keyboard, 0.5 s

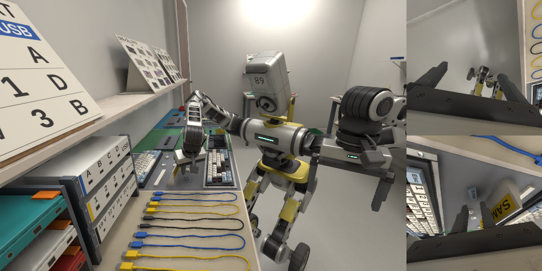R -79 396 667, -19 89 42, -91 0 -42, 26. L 304 286 355, 0 100 0, -82 0 57, 110. Base. Camera 1239, -1 35 94, 100 4 0

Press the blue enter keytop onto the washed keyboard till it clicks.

R> a1 f4 s1 i1 e3
